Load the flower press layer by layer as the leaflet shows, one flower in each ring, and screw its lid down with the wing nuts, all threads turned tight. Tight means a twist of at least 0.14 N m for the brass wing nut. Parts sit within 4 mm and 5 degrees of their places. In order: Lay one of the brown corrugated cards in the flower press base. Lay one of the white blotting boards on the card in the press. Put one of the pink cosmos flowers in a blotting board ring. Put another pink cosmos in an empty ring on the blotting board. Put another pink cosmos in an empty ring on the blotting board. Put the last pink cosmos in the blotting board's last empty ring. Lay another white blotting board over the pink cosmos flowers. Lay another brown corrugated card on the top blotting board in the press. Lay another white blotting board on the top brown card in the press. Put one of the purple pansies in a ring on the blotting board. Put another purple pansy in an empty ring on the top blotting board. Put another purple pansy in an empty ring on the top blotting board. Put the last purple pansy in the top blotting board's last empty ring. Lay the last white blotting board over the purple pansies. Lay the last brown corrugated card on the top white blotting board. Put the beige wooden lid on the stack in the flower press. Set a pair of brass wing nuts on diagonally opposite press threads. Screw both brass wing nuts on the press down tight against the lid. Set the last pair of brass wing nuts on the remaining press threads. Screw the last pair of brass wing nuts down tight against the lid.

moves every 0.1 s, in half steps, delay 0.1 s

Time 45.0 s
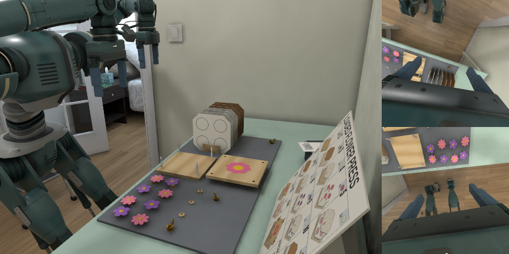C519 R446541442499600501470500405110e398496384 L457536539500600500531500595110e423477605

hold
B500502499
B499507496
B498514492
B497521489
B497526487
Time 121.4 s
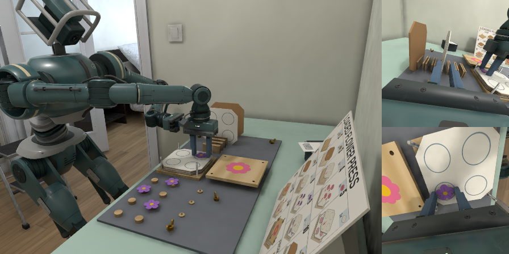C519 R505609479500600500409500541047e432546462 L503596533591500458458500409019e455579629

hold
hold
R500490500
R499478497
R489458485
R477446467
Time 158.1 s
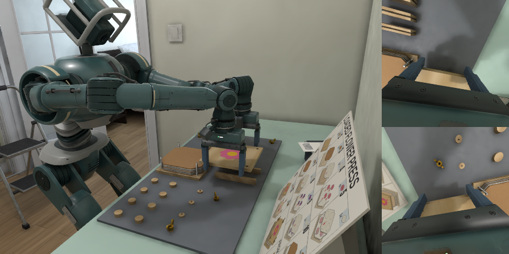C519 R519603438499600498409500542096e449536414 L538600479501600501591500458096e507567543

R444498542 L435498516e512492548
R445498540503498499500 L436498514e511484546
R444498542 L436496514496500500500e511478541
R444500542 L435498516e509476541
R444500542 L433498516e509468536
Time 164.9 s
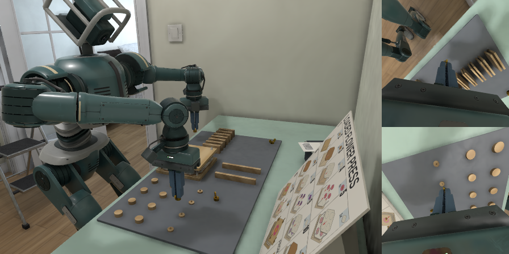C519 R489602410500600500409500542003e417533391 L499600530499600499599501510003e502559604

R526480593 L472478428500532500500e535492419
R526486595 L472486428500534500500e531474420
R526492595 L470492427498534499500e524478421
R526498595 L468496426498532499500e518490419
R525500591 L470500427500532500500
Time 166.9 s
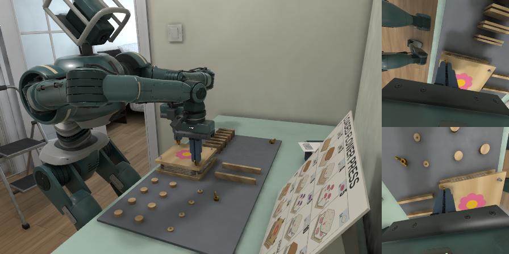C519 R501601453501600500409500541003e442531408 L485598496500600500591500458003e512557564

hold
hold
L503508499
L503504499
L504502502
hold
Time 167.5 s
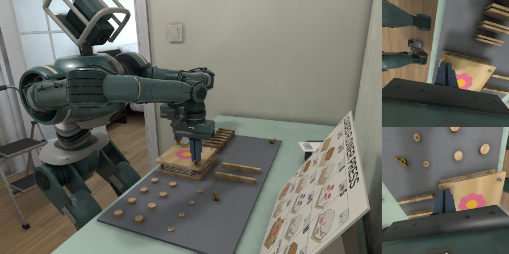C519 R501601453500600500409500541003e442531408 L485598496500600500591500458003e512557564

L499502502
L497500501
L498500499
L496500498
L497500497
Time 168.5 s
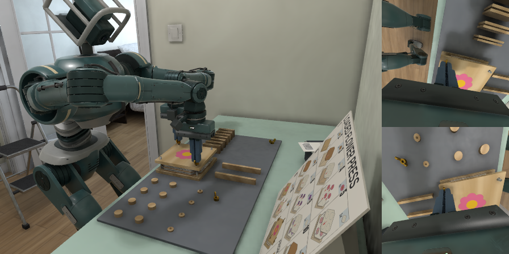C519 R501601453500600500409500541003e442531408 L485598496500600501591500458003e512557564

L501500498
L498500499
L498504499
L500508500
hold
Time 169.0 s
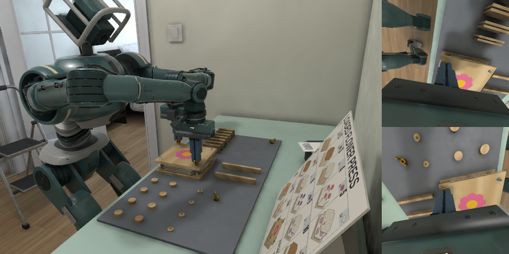C519 R501601453500600500409500541003e442531408 L485599496500600500591500458003e512557564

hold
R500506500500546500500 L501504498500546500500
R500504500500594500500e500488504 L501504498500592500500
R500504500500610500500 L501504498500610500500
R500504500500610500500 L501504498500610500500
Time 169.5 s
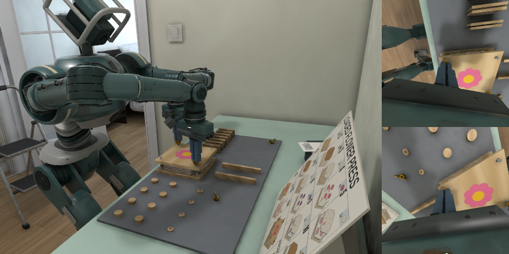C519 R501601453500600500435500576003e442529408 L485599496500600500565500424003e512557565

R500504500500602500500 L501504498500602500500
R500504500500590500500 L501504498500590500500
R500504500500564500500e500488504 L501504498500564500500
R500504500500536500511 L501504498500534500511
R500504500500516500500 L501504498498516499500
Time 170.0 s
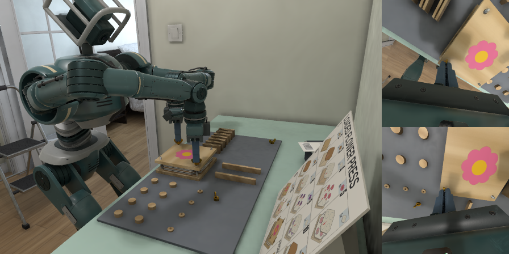C519 R501601453500600500507500600003e442527410 L485599496500600500493500400003e512556564

hold
hold
R500500500500492500525 L500498500500492500525
R500500500500454500500 L500498500500454500500
R500498500500412500500 L500500500500412500500e501498503
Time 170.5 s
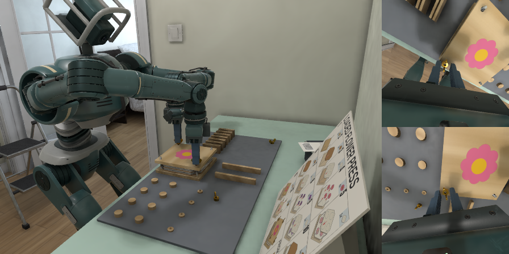C519 R500602453499600500504500600027e442526410 L485599496500600500496500400027e512556565

R500500500500394500500 L500500500500394500500
R500500500500390500500 L500500500500390500500
R501500498500390500500 L500500500499388502500
R501500498500390500500e501508498 L500500500499390502500
R500500500500390500500 L500500500502390501500
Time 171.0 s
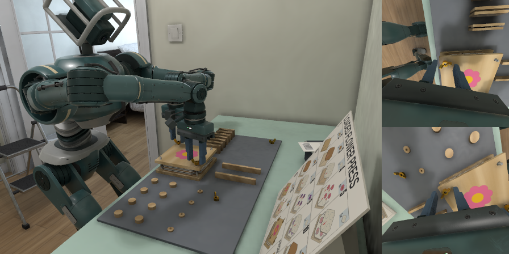C519 R500602453500600500418500557039e442530408 L485599496500600499582500443039e512557565

R502498501500390500500 L500500500502390501500e501498498
R500500500499390502500 L500500500500390500500
R500500500499390502500 L500498500500390500500
R500498500500390500500 L500498500500390500500e500498500
R500500500500396500500 L500500500500396500500e503476503
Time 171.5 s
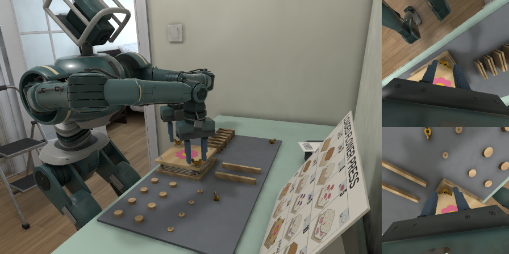C519 R501601453500600500409500458039e442533408 L485599496500600500591500542039e512558564

R500500500500436500500 L500500500500436500500
R500500500500478500500 L500500500500478500500
hold
R500500500500500500487 L500500500500500500487
hold
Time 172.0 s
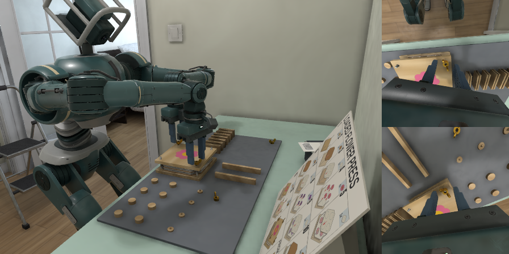C519 R501601453500600500433500426039e442534407 L485599496500600500568500574039e512555565

hold
hold
R500500500500508500474 L500500500500508500474
R500500500500546500500 L500500500500548500500
R500500500500588500500e502488505 L500500500500588500500
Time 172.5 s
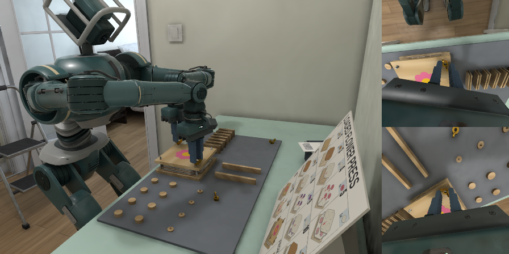C519 R501601453500600500428500431014e442534407 L485599496500600500573500569014e512555565

R500500500500608500500 L500500500500606500500
R500500500500610500500 L499500502500610500500
R500500500500612500500 L500500500500612500500
R500500500500610500500 L502500501500612500500
R500500500501610498500e500484504 L502500501500610500500e501490503
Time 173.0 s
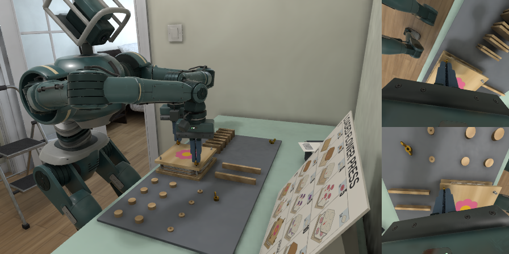C519 R501601453499600500403499524003e442532408 L485599496499600500597500475003e512555565

R500500500500610500500 L502500501500610500500
R500500500500610500500 L500500500500610500500
R502500501500610500500 L500500500500608500500
R502500501500602500500 L500500500498600499500
R502500501498588499500 L500500500498588499500
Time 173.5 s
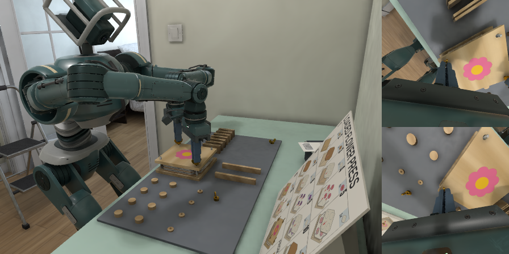C519 R501601453499600500471499596003e442528409 L485599496499600500529501404003e513553565

R500500500498560499500e501486507 L500500500500562500500
R500500500501534498500 L501500498500534500500
L501500498500516500500
R500500500500504500500
hold
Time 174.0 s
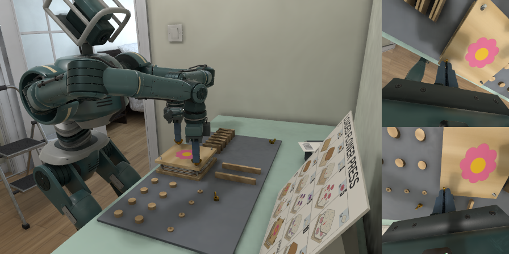C519 R501601453499600500510500599003e442526410 L485599496499600500488500401003e513554565

hold
R500500500500500500511 L501500498498498499511
hold
hold
hold
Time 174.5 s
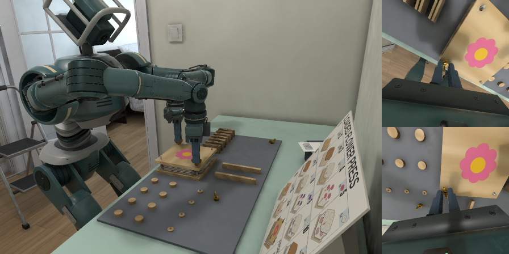C519 R501601453499600500511500599014e442526410 L485599496500600500489500401014e513554565

R500500500500474500525 L499500502500476500525
R500500500500430500500 L499500502500430500500
R500502500500400500500 L500500500500400500500e501498503
R500502500500392500500 L500500500500392500500
R500500500500390500500 L500500500502390501500
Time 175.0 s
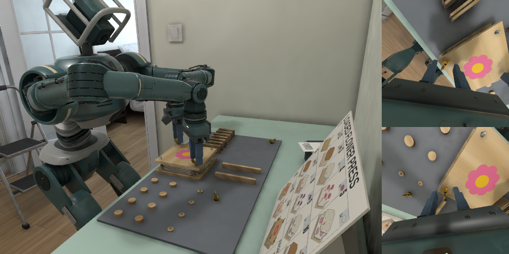C519 R501601453499600500457500590039e442528409 L485599496500600500542500409039e513554565

R500500500500390500500e501508498 L500500500499390502500
R500500500500390500500 L500502500500390500500
R500498500500390500500 L500502500500390500500e500500500
R501500498500390500500 L501500498500388500500
R501502498500390500500 L500500500500390500500
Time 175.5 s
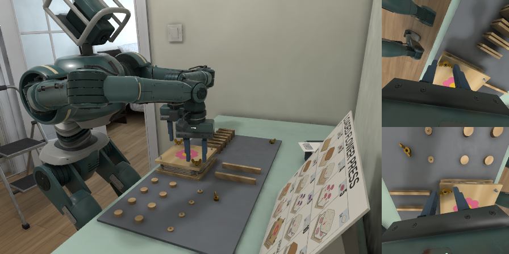C519 R501601453500600500400500508039e442531408 L485599496500600500600500491039e512554565

R500502500500390500500 L500500500500390500500
R500500500500390500500 L500500500500390500500e501498503
R500500500499414502500 L500500500499414502500
R500500500499458502500 L500500500500458500500
L500500500500490500500
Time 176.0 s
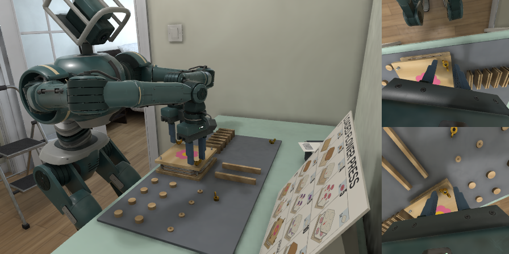C519 R501601453499600500432500427039e442534407 L485599496500600500569500573039e512555565

hold
R500500500500502500487 L499500502500500500487
hold
L500500500
hold
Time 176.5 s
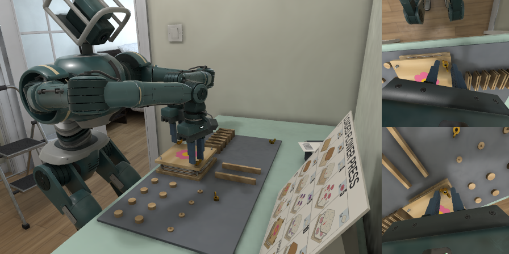C519 R501602453499600500432500427026e442534407 L485599496500600500568500574026e512555565

R500500500500524500474 L500500500500526500474
R500500500500568500500e499490502 L500500500500570500500
R500500500500600500500 L500500500500600500500
R500500500500610500500 L500500500500610500500
R500500500501612498500 L500500500500612500500
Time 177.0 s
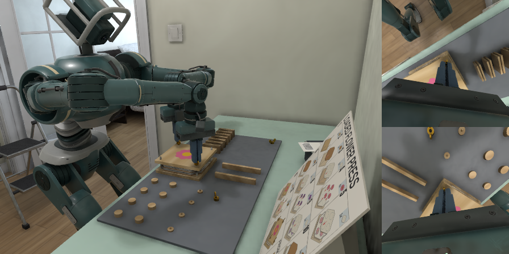C519 R501602453499600500404499472003e442533407 L485599496500600500596500527003e512555565

R500500500498612499500e498484504 L500500500500612500500
R500500500500610500500 L500500500500610500500
R499500502500610500500 L500500500500610500500
R499500502500610500500 L500500500500610500500
R499500502500610500500 L500500500500610500500
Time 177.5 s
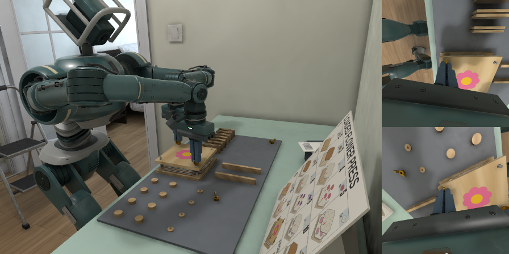C519 R501602453499600500428499570003e442530408 L485599496499600500572500430003e512554565

R500500500500604500500e501482507 L498500499500606500500e501492498
R500500500500596500500 L498500499500596500500
R500500500500576500500 L500500500500574500500
R501500503500546500500 L500500500500548500500
R501500503500524500511 L500500500500524500511
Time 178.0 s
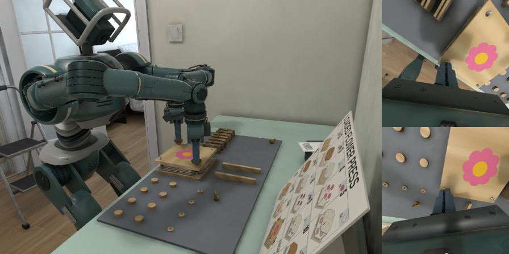C519 R501602453499600500504500600003e442527409 L485599496499600500496500400003e513553565

L500500500498508499500
R500500500
L500500500500500500500
R501500498500474500525 L500500500502474501525
R500500500500430500500 L500500500500430500500
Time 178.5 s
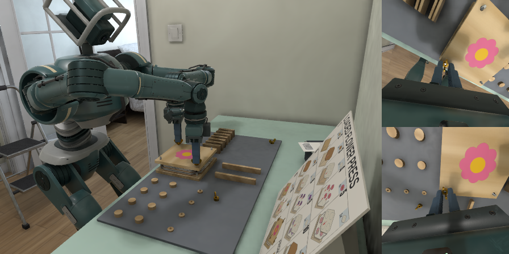C519 R501602453499600500508500600018e442527410 L485599496500600500491500400018e513553565

R500500500500402500500 L500500500500400500500
R500500500500392500500 L500500500500392500500e501498503
R500500500500390500500 L500500500500390500500
R500500500500390500500e499506497 L500500500500390500500
R500500500500388500500 L500500500500390500500
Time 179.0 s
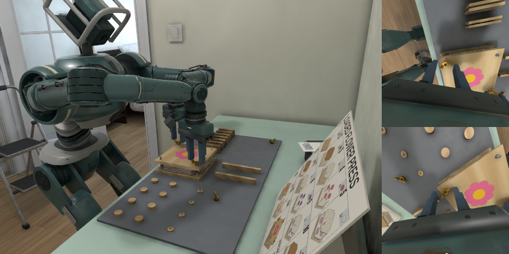C519 R501602453499600500424499566039e442530408 L485599496500600500575500434039e513554565

R500498500500388500500 L500500500500388500500
R501500498500390500500 L500500500500390500500
R501502498500390500500 L500500500500390500500e501498503
R500500500500390500500 L500500500500390500500
R500500500500390500500 L500500500500390500500
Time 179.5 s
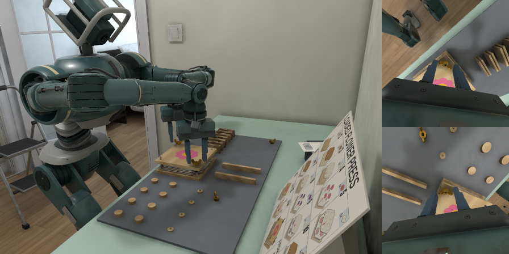C519 R501602453500600500406500467039e442533407 L485599496500600500595500532039e512555565

R500500500500414500500 L498500499499414502500
R500500500500460500500 L500500500499458502500
L500500500500490500500
L500500500
R500500500500500500487 L500500500500502500487
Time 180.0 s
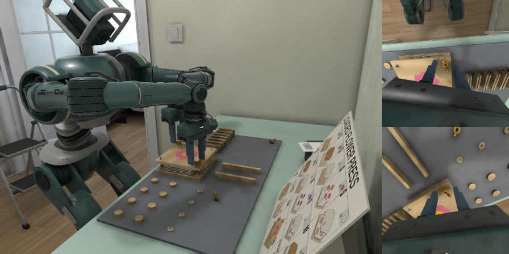C519 R501602453500600500432500426039e442535407 L485599496500600500568500574039e512555565

hold
L500500500500500500500
hold
R500500500500526500474e499490502 L500500500500524500474
R500500500500570500500 L500500500500570500500
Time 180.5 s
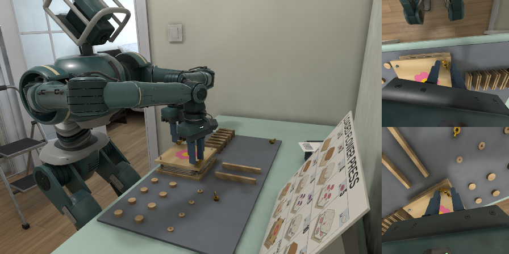C519 R501602453500600500430500428022e442535407 L485599496500600500570500572022e512555565

R499500502500598500500 L500500500500600500500
R500500500500608500500 L500500500500608500500
R500500500500610500500 L500500500500610500500e501492503
R500500500500610500500 L500500500500610500500
R500500500500612500500e500486504 L500500500500612500500
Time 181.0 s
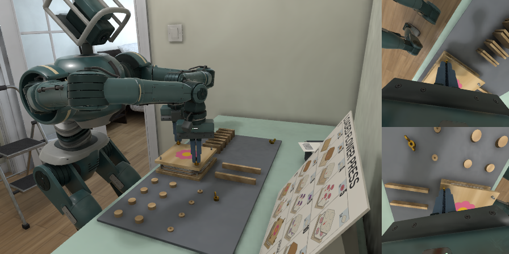C519 R501602453499600500401499514003e442532408 L485599496500600500599500486003e512555565

R500500500500612500500 L500500500500612500500
R500500500500610500500 L500500500500610500500
R500500500500610500500 L500500500500610500500
R500500500500604500500e501482507 L500500500498604499500
R499500502498596499500 L500500500498596499500
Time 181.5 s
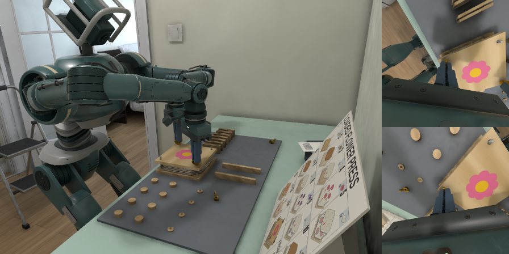C519 R501602453499600500462499592003e442529409 L485599496499600500538500407003e512554565

R499500502498576499500 L500500500500576500500
R499500502500548500500 L500500500500548500500
R499500502500522500500 L500500500500522500500
R499500502500508500500 L500500500500508500500
hold
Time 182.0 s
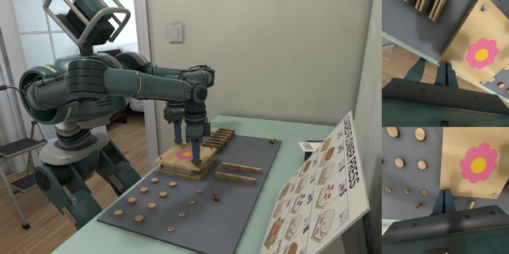C519 R501602453499600500511500599003e442526410 L485599496499600500489500401003e512554565

hold
R499500502500498500511 L500500500500500500511
hold
R500500500
hold
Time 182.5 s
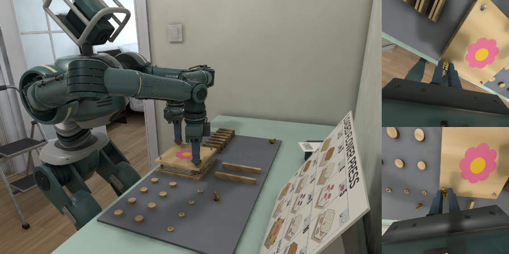C519 R501602453499600500511500599014e442526410 L485599496499600500489500401014e512554565

R501500498502476501525 L500500500500474500525
R501500498502432501500 L500500500500430500500e501494503
R500500500500400500500 L500500500500402500500
R500500500500390500500 L500500500500392500500
R500500500500390500500 L500500500500390500500
